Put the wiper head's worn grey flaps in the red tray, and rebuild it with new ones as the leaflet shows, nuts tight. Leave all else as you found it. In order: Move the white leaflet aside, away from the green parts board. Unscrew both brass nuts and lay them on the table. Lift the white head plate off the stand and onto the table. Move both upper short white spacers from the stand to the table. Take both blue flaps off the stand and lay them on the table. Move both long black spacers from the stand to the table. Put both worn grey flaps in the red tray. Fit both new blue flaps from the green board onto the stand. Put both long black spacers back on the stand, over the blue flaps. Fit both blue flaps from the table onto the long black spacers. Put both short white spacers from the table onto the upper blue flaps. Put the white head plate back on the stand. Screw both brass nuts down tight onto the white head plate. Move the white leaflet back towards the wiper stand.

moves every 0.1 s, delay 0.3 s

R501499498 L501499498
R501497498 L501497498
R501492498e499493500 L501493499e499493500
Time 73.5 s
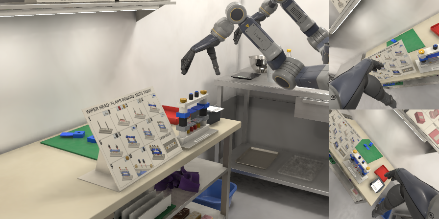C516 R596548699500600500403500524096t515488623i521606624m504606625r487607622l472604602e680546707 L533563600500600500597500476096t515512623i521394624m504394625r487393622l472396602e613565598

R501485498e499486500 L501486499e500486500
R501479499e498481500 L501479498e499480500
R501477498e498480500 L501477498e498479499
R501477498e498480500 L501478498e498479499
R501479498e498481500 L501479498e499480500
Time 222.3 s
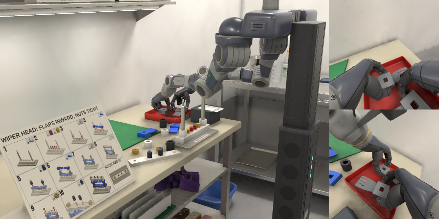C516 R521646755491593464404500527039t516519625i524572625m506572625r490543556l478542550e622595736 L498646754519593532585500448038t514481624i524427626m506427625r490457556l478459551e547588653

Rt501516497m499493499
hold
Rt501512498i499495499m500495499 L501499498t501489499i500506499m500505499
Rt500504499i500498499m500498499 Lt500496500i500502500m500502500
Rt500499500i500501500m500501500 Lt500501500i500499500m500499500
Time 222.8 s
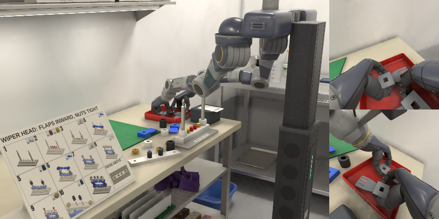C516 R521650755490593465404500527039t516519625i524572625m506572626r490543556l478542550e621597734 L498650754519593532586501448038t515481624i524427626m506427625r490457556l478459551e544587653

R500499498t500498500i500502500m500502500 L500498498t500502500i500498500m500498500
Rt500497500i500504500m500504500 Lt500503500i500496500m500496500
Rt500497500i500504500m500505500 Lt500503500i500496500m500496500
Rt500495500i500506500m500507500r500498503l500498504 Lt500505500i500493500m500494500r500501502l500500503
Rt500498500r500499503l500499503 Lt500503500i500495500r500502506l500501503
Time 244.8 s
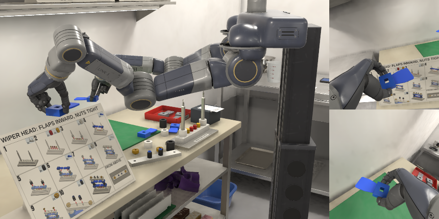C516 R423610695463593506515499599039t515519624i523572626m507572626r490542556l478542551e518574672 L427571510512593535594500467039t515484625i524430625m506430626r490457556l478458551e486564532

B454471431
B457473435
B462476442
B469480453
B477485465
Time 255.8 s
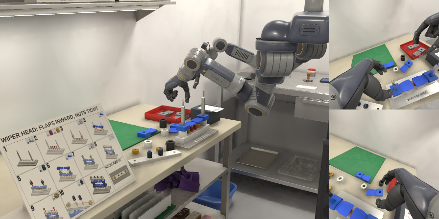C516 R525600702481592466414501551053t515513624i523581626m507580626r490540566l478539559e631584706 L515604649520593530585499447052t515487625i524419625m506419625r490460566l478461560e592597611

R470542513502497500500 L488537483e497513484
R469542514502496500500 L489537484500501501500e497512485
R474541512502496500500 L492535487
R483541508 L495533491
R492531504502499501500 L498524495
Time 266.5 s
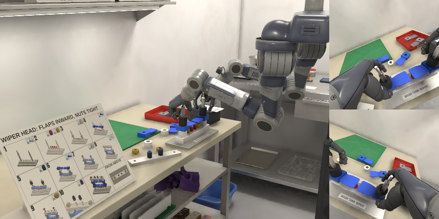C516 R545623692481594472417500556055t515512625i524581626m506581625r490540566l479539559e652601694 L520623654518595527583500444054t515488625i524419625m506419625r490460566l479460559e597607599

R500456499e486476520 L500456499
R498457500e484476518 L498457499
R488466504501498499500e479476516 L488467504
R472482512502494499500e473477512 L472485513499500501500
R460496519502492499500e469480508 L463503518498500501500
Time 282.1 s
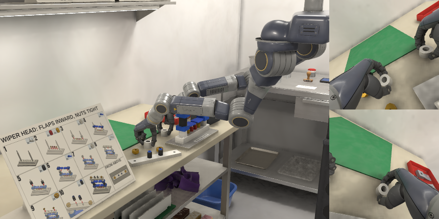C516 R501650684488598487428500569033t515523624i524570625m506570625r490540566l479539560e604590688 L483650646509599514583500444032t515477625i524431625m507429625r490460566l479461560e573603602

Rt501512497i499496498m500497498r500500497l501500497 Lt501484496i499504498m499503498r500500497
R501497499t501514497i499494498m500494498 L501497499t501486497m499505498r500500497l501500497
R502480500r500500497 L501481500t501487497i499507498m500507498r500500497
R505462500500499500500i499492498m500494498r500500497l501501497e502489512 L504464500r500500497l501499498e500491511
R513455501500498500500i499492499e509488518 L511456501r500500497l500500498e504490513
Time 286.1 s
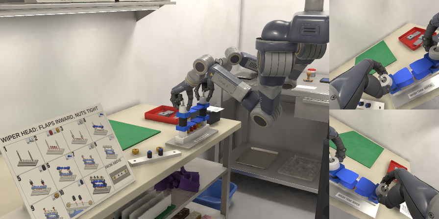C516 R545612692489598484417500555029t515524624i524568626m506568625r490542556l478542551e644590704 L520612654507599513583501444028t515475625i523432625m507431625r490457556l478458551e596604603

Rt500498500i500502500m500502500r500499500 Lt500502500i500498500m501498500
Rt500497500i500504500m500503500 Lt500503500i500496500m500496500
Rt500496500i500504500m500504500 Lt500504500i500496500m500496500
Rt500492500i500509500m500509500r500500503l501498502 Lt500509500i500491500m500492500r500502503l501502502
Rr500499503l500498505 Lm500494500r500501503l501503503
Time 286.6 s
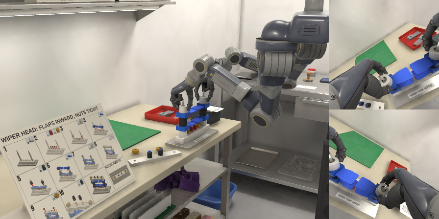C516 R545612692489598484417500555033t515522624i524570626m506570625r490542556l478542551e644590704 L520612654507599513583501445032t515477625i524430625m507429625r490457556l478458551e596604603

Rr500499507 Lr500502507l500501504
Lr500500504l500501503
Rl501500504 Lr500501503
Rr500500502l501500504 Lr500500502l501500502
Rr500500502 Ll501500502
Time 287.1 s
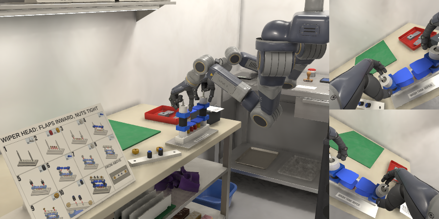C516 R545612692489598484417500555050t515514624i524579626m506579625r490541561l478539555e644590704 L520612654507599513583501445050t515486625i524421625m507421625r490459561l478461555e596604603

Rr500500502 Lr500500502
R500499499 L500498498r500500502l500500502
R500497499 L500496498
R501491499 L500492499l500500502
R501475498 L500481499r500501501
R500461497 L500470498
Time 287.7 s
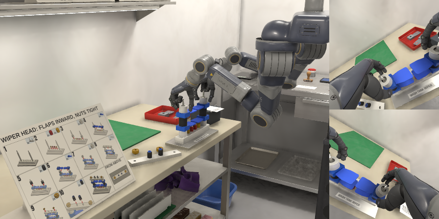C516 R545612692489598484417500555051t515514624i524579626m506579625r490541565l479539559e644590704 L520612654507599513583501444050t515486625i524421625m507421625r490459564l479461558e596604603

R501458489500501500500e482475514 L500466497e494480521
R502462478500502500500 L497468494
R503471464500504499500 L488485486500503500500
R502480452500506499500 L479505477500506500500
R499485447501506500500 L475517473501507499500
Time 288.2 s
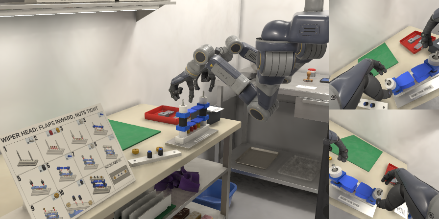C516 R545598690489598484417500556051t515514624i524579626m506579625r490541565l479539559e639583708 L520601654507599513583501445050t515486625i524421625m507421625r490460566l478461560e594598610

R496485447501506500500e452480492 L475520473501507499500
R492484448500506500500e449465491 L477520474500507500500
R489485449500506499500e449452490 L477519474500507500500
R483490452500506499500e451449483 L477519474501507500500
R477498455500506500500e457453477 L477520474501506500500
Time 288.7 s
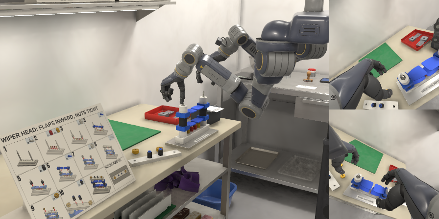C516 R545586666488598486423500564051t515514624i524579626m506579625r490541565l479539559e618574708 L510603643509599513577501437050t515486625i524421625m507421625r490460566l478461560e585598610

R474514461500507500500e464466473 L477520474500506500500
R474529470500508500500e472490474 L476519474500506500500
R477539478499507500500e479510476 L476519474500506500500
R480545484499506500500e484521478 L477520475500506500500
R481547487500506501500e487524479 L478519476500506500500
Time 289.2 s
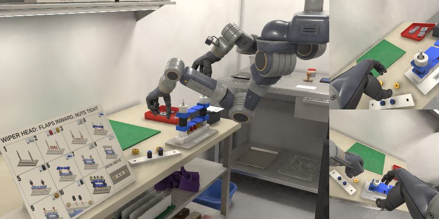C516 R536583643487598488430500572051t515514624i524579626m506579625r490541565l479539559e593549697 L498613631511599512569501428050t515486625i524421625m507421625r490460566l478461560e573600606

R481547488500506501500e489523479 L477519475500506500500
R481547487500506500500e490523477 L477519475500506500500
R481547487500506500500e492529474 L477519475500507500500
R482547487500506500500e493528472 L478519475500507500500
R483547488500505500500e494524471 L480520477500506500500
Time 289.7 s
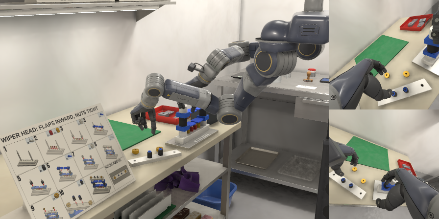C516 R522609632485598489442500581051t515514624i524579626m506579625r490541565l479539559e583558683 L483625615513599510559500419050t515486625i524421625m507421625r490460566l478461560e560599601

R487545492500504501500e497520476 L486523485500504501500e485503480
R493539496 L493524492e494509480
R499523499500501501500 L499515496500500500500e498507488
hold
R502500501 L502499501500500501500
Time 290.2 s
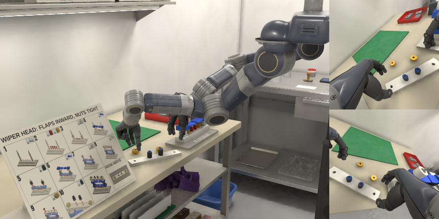C516 R511635625485599491450500587051t515514624i524579626m506579625r490541565l479539559e579571668 L471637603515598509549500413050t515486625i524421625m507421625r490460566l478461560e547598591

hold
R501500500 L501500500
R501506501 L502506500
R502513502500499499500 L503513501500499500500
R502516502 L503515501e504506494
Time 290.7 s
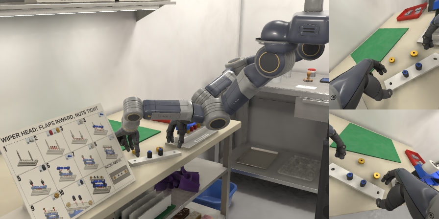C516 R511641625484598491451500587051t515514624i524579626m506579625r490541565l479539559e579574666 L470641602515599509549500413050t515486625i524421625m507421625r490460566l478461560e547600588

R502516501 L502515501e503507490
R501516501 L502515500
R501514500 L502514500
R502508500 L501508500
R502502500
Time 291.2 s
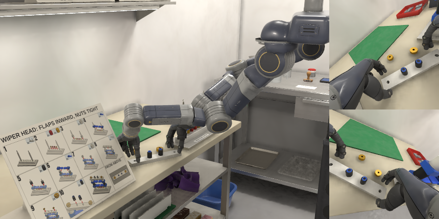C516 R511648626485599491450500587051t515514624i524579626m506579625r490541565l479539559e580577665 L471648602515599509550500413050t515486625i524421625m507421625r490460566l478461560e548603586

hold
hold
Rt500505500i500494500m500496501 Lt500495499i500505500m499504500
hold
Rt500505500i500494500 Lt500495499i500505500
Rt500504500i500493499m500495500 Lt500496500i500505500m500504500
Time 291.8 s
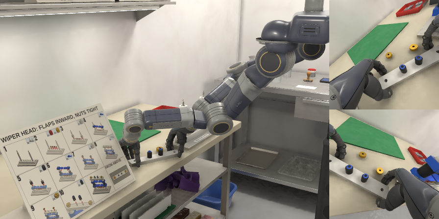C516 R511651625485599492450500587051t515514624i524579626m507579625r490541565l479539559e581579663 L471652602514599509550501413050t515486625i524421625m507421625r490460566l478461560e549604585

Rt500504500i500493499 Li500505500
Rt500501500i500496500m499495500 Lt500497500i500504500m500504500
Rt500499500i499499500m499496501 Lt500502500i500499500m500504501
Rm499496501 Lm500504501
Rm500496501 Lm500504501
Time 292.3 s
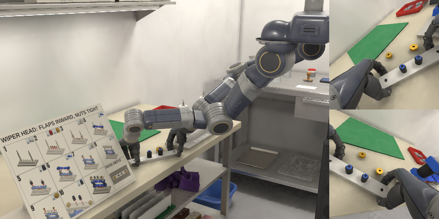C516 R511651626485599492450499587040t515519625i524571626m507575625r490541565l479539559e581579663 L471652602514599509550501413039t515481624i524428625m506425625r490460566l478461560e549604585

Rm500495500 Lm500505500
Rm500495500 Lm500505500
Rm500495500 Lt500496500i499502500m500501500
Rt500502500i500499500m500499500 Lt501490499i499505499m500503499r500499498l501500498
Rt500508499i500496499m500498499 Lt501484498i499507499m499505498r500500497
Rt501513498i500494499m499496499r500500497l500500497 Lm499507498l501499497
Rt501516497i499492498m499493498 Lt501486498i500507499m499509498r500500497
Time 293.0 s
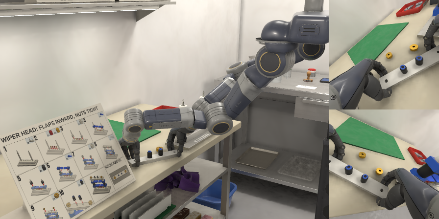C516 R511651626485599492450499587039t515517625i523571626m507570625r490541565l479539559e581579663 L471651602514599509550501413038t515482624i524428625m507430625r490460566l478461560e549604585

R502491499l501500497 L502491500r500500497l501500497
R502473500t501515497i499491498m500492498r500500497l501501498e497488509 L502473500t501486497l500500498
R501458501t501513498i499493499m500494499l501501498e495481511 L501457501r500500497l500500498
R503454501t501511498r500500497l500500498e496480511 L503453501t501490498i499504499m500506498l500500498
R505454502t501513498r500500497l500500498e497481511 L506454501t501489498r500499497l500499498
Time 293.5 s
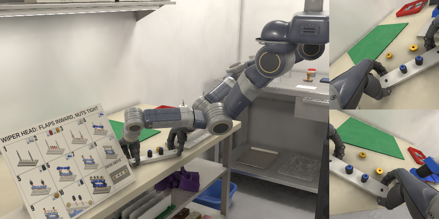C516 R511649625485599492450500587036t515520624i523570625m506570625r490541563l479540556e581578664 L471649602515598509550500413035t515480625i524430625m506430625r490460562l479460556e549604585

R508456503t501514497i500492498m500493498l500500498e498481512 L509455503t501487498i499505499m500507498r500499497l500499498
R512458505500499500500t501515497r500501497l500501498e501482516 L513457504500499500500t501485497l500499498
R515459509500497500500l500501498e504483520 L518459505500497500500r500499498l500499498
R518461512500495500500i499492498e508484525 L523461505500495500500m500508497r500499499
R522464514500494500500r499501499l500501499e511485527 L528464506500494499500i500506498l500499499
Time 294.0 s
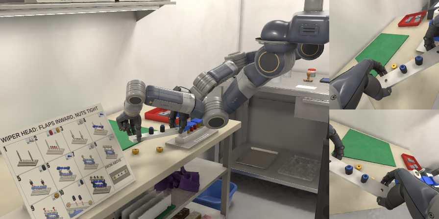C516 R513624626485598491450500587036t515519624i524570626m506570625r490541558l479540553e579568670 L473624603514599509550501413035t515480624i523430625m506430625r490459558l478459553e546599589

R525467516500493500500e515487530 L532467508500494499500r500498499
R527470518500493500500e517488529 L534470509500494500500
R528474520500493500500e521489531 L535474512500493499500
R527477522499493500500e525491531 L534477515500493499500e520496519
R526481526499493499500e529494531 L533481518500494500500e529483536
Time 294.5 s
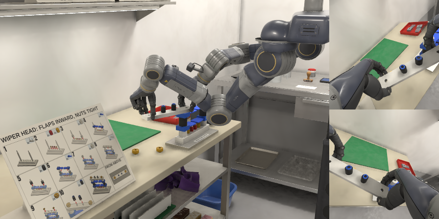C516 R524605634486598490441500581035t515519624i524569625m507570625r490542556l478542551e584559684 L487605606513599510559501419035t515480624i524430625m507430625r490457556l478458551e551598595

R526486530500493499500e535496532 L534486522500494500500e536484535
R526491535500494500500e542498533 L534492528500494499500e537496519
R522496539500494500500e548501532 L530496532500494499500e535504508
R517499541500494500500e552503528 L525498534500495500500e533505504
R512499542500493500500e553503523 L520499536500494500500
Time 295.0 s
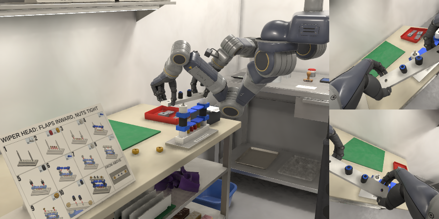C516 R538595649487598488431500573035t515519624i524569625m507570625r490542556l478542551e598555701 L505595616512599512569501428035t515480624i524430625m507430625r490457556l478458551e566595609

R507499544500493500500t503515497r500501499e551503517 L516500538500494500500
R504499545500493500500e547505511 L513500539500494500500
R501500545500493500500e542505507 L511499538500493500500
R499500543500494500500e534504504 L509499537500494500500
R499502536500495500500e525503502 L506502532501495500500
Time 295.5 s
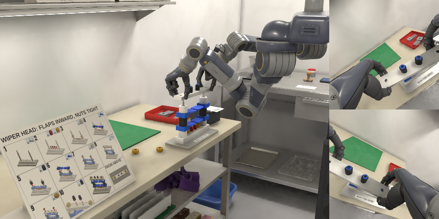C516 R546594673489599487423500564035t515519624i524569625m507570625r490543556l478542551e626556715 L517594637511599513577500436035t515480624i524430625m507430625r490457556l478458551e583597611

R499507523500497500500 L503508521501496500500
R499510511500498500500 L502511510
R500506503 L501506503
L500501499
hold
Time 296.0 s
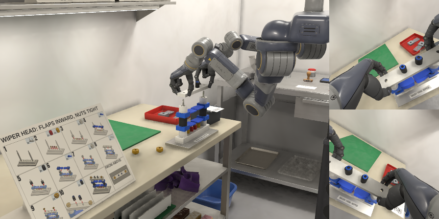C516 R545596693491598485417500556035t515519624i524569625m507570625r490543556l478542551e643558717 L520597654510599514583500444035t515480624i524430625m507430625r490457556l478458551e591596612

hold
R499501497 L499501498
R498503496 L498503498
R499504496 L498504498
R500504497 L500505498
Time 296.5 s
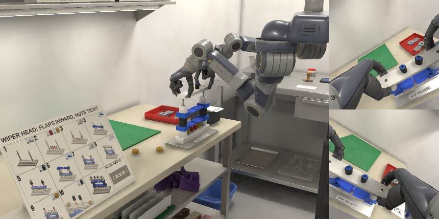C516 R545598693491598485417500556035t515519624i524569625m507569625r490543556l478542551e644559717 L520598654510599514583500444035t515480624i524430625m507430625r490457556l478458551e591597611

R500505498 L501505498
R501505498 L501504499
L501502499
hold
hold
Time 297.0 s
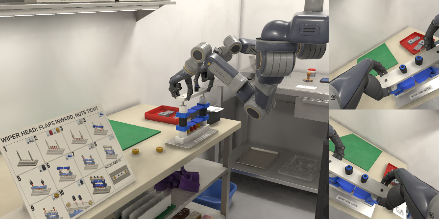C516 R545601692491598485417500556035t515519624i524569625m507569625r490543556l478542551e644561717 L519601654510599514583500444035t515480624i524430625m507430625r490457556l478458551e591598610

R500505498 L500505499
R500510498 L500511499
R500512498 L501513498
R500511498 L501512498
R500507498
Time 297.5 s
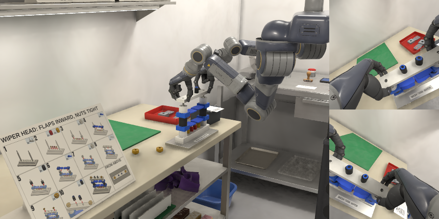C516 R545603692491598485417500556035t515519624i524569625m507569625r490543556l478542551e644562717 L519603654510599514583500444035t515480624i524430625m507430625r490457556l478458551e591599609

L500502499
hold
hold
Rt501512498i499494499m500495498 Lt501489498i499504500m500506499
Rt500504500i500498500m500498500 Lt500496500i500501500m500502500
Rt500499500i500501500m500501500 Lt500501500i500499500m500499500
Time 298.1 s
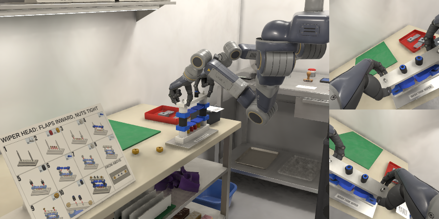C516 R545607692491598485417500556037t515518625i524570626m507570625r490543556l478542551e644565716 L519607654510599514583500444036t515481624i523430625m507430625r490457556l478458551e592602606

Rt500498500i500502500m500502500 Lt500502500i500498500m500498500
Rt500497500i500504500m500504500 L501500499t500503500i500497500m500497500
Rt501496500i500504500m500504500 Lt500504500i500496500m500496500
Ri500507500m500507500r500498504l501498502 Li500495500m500494500r500502504l501502504
Rt500499500r500499504l500499503 L500499498t500501500i500496500l500501503
Rt500501500r500498507l501498506 Li500497500r500502507l501502506
Rr500499505l500499504 Lt501499500
Rr500500504 Lr500500503l500500503
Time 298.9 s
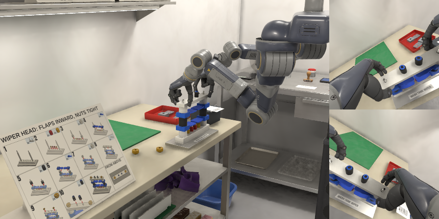C516 R545607692491598485417500555048t515514625i524576626m507576625r490542557l479541552e644565716 L519607654510599514583500444047t514486624i523424625m507424625r490458558l478459552e592602606

Rr500500502l500500502 Lr500500502l500500502
Rr500500502 L500499498r500500502l500500502
R501496499r500500502 L500496498
R501491499r500500502l500500501e500493502 L501492498r500500502
R500477498e495485503 L501482498
R497464494e490479504 L500474497
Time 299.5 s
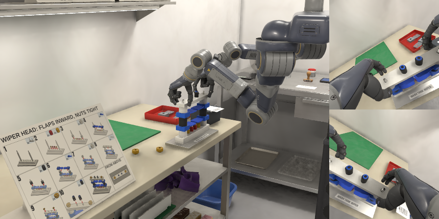C516 R545607692491598485417500556049t515515625i524578626m507578625r490541564l478540558e644565716 L519607654510599514583500444048t515485624i524422625m507422625r490459564l478460558e592602606

R488465483501498500500l501500501e476478502 L497478491500501501500
R478473471502497499500e461481499 L493489482499502501500
R471479464502496499500e454483495 L489503475498504501500
R468483461502496499500e451484490 L487514472498504501500
R468484461502496499500e450485485 L487519472499504501500
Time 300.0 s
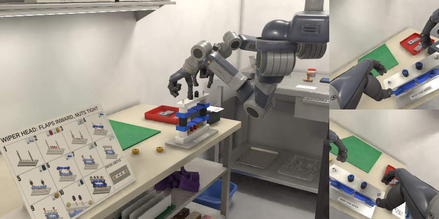C516 R543594690490598486416500555049t515515625i524579626m507579625r490541566l478539559e639557717 L519598653509599514583501444048t515485624i524422625m507422625r490459566l478460559e590597610

R470484461502496499500e454486483 L486520473498505502500
R470485461502496499500e455486479 L485520474498505502500
R470488462502496499500e458487476 L483521476498504502500
R470500463502496500500e461496474 L481522478499504501500
R472515464502495500500e466504474 L480522481499504501500
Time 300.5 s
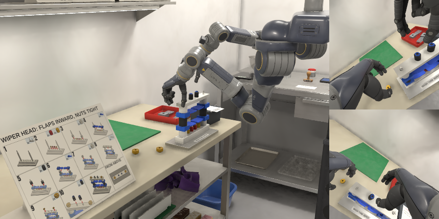C516 R526584670494599489412500548049t515515625i524579626m507579625r490541566l479539560e613548711 L511605639507599510578500437048t515485624i524422625m507422625r490459566l478460559e585602606

R476529470503495500500e474511478 L477522485499504502500e493504496
R482538477503495500500e480517481 L475523488498504502500e486501497
R486543481502495500500e486521484 L474521493498504502500
R488546484502496500500e488521485 L473521496498503502500
R489547485502496500500e490522485 L473520499499504502500
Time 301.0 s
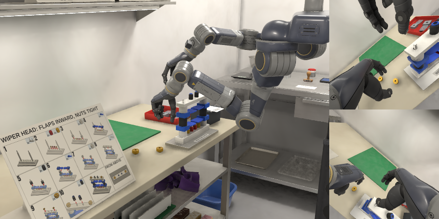C516 R510589651497600493409500541049t515515625i524579626m507579625r490541566l479539560e593546697 L500617627505600507572501431048t515485624i524422625m507422625r490459566l478460559e580606601

R489547485502496500500e490523483 L472519501499505502500
R489546485502496500500e490522481 L472519503499504503500
R489546485502496500500e490521479 L472520504498504503500
R489546485502496500500e491521477 L473519505498504502500
R490545486502496500500e492520476 L476519505499504502500
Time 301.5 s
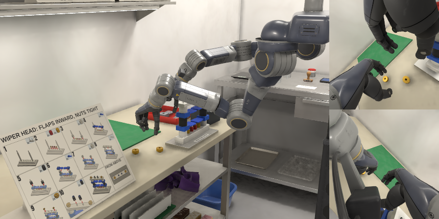C516 R502614642499600497406500533049t515515625i524579626m507579625r490541566l479539560e586558688 L484629626503600503566500425048t515485624i524422625m507422625r490459566l478460559e570604600

R493543489 L484522504
R496537494501499501500 L492522502500501502500
R500521498 L498513501
R501505500
R502499500 L502499500
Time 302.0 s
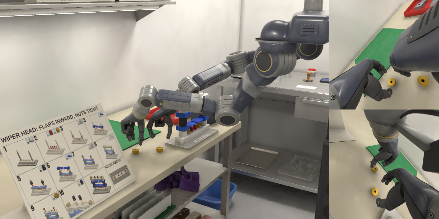C516 R496639634500600500403500526049t515515625i524579626m507579625r490541566l479539560e582569676 L470641628501600500561500421048t515485624i524422625m507422625r490459566l478460559e559600599

hold
R501500500t500504500i500496500m500496500 L501501500t500496500i500504501m500504500
R500505502499499499500i500497500m500498500r500500499 L503506501i500501501m499502500
R501511503i500497500m500497500r500499500 L504512501499500499500i500502500m500503500
R502514503t500504500i500498500m500498500r500500499 L504514501t500496499i500502499m500502499
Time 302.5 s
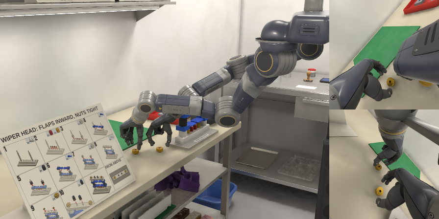C516 R495645633499600501403499526049t515515625i524579626m507579625r490541566l479539560e582572673 L469645628499600500561501421048t515485624i524422625m507422625r490459566l478460559e559601598

R502513501t500510498i500495499m500495499r500500498l500500498 L502512501t500491499i500505499m500505499r500500498l501500498
R501507500t499500500i500499500m500499500r500501500l500499500 L502507500t500498500i500501500m500501500r500501500l500501500
Rr500500501 Lt500502501m500499501
Rt500495501l500500501
Rt500498500 L501499500t500503500l500500501
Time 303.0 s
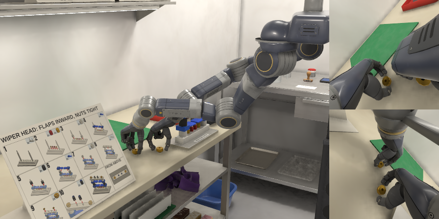C516 R495651635501600500403501525038t515521624i524574625m507574625r490540565l479540559e582575672 L470651629500600500561499421037t515478624i524426625m507427625r490459566l479460559e560602597

hold
hold
R502499501
hold
hold
hold
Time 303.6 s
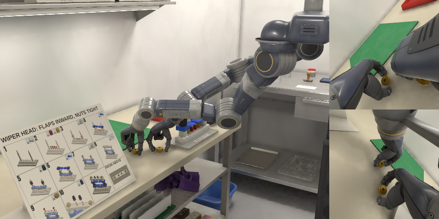C516 R495651634500600500403500525040t515519624i524574626m507574625r490540566l479539560e582575672 L470652629500600500561499421039t515480624i524426625m507426626r490460566l478461560e560602597

Rt500505500i500494500m500495500 Lt500495500i500504500m500506500
hold
Rt500505500i500494500 Lt500495500i500504500m500506500
Rt500504500i500494500m500495500 Lt500496500i500504500m500506500
Rt500504500i500494500m500495500 Lt500496500i500504500m500506500
Rt500504500i500494500 Li500504500m500506500
Rt500499500i500499499m500495500 Lt500501500i500504500m500501499
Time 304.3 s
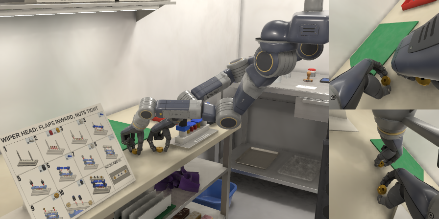C516 R495651635500600500403500525030t515524624i524568626m507569625r490540566l479539560e582575672 L470652629500600500561500421030t515476624i524430625m507432626r490460566l478461560e560602597

Rm500495500 Li500504500
Rm500495500 Li500502500
Rt501506499i499496500m500500499 Lt500492499m500504499
Rt501513497i499494499m500499498r500500498l500500498 Lt501487498i499502499m500507499r500500497l501499497
Rt501512498r500500497l501500497 Lt501491498i500501499m500505499
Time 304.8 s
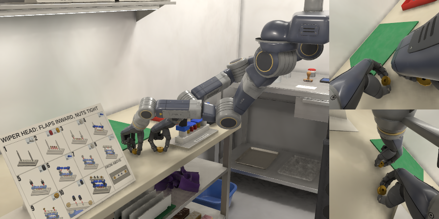C516 R495651635500600500403500525026t515524625i524565625m507563625r490540566l479539560e582575672 L470651629500600500561500421026t515476625i524435625m507435625r490460566l478461560e560602597

R501490501t501511498m499497499e498492503 L501491500t500492498i500503499m499505498
R502472501t501511498i499493498m499496499r500500497l501501497 L502477500t500491498i500504499m499506498r500500497l500500498
R504457504r500500497 L504465501t500490498i499505499l500500498
R508453508l500500498 L507460503m500506498r500500497l500500498e500492510
R511452511t501512497i499492498m500496498r500500497l500500498e505477523 L510460505t500488497m500507497r500500497l501499498e501491512
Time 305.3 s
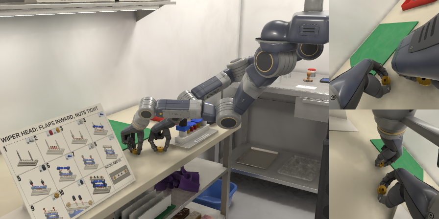C516 R495650635500600500403501525023t515526624i524565626m507563625r490540564l479539557e582574673 L470650629500600500561499421023t516474624i524435625m507436626r491460563l479460557e560602597

R512452513t501513497i499491498m500495498l500500498e507476522 L511461505500500500500t500486497i499506499m500508497l501499498e501491511
R512453514t502515496i499490497m500494498r500501497l500501498e508478521 L512460506t500485496i499506498r500499497l500499498e501491510
R512453513m500495498r500501497l500501498e509478519 L514461506l500500498e501490511
R512453513i498491497e509478517 L515478507l500499498
R512452513r500501498l500501498e509477515 L515508507t501486496r499499499
